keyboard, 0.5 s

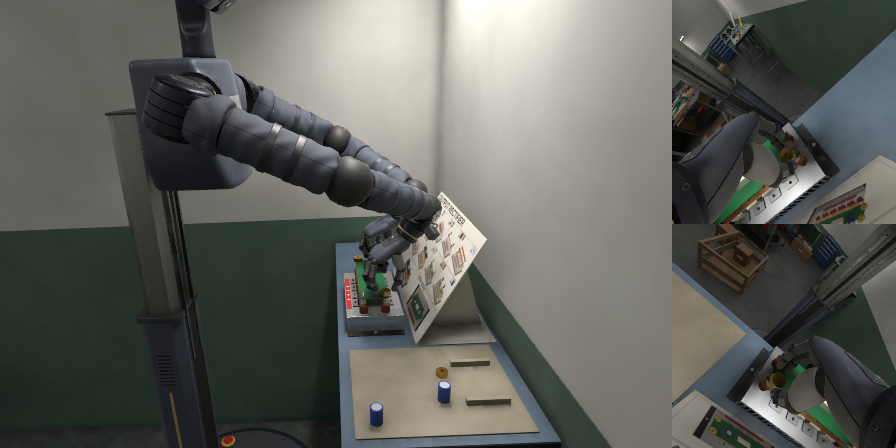R 103 513 1006, 0 100 1, -99 0 -12, 30, tips 15 24 124, 24 69 126, 6 69 125, -10 40 66, -21 39 60. L 102 517 1222, 0 100 -1, 99 0 -14, 17, tips 16 -31 124, 24 -61 125, 6 -64 125, -10 -43 56, -22 -42 51. Base. Camera 1475, -1 32 95, 100 4 0

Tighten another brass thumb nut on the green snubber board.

R> w1 q1 L> d1 w1 e11 x15
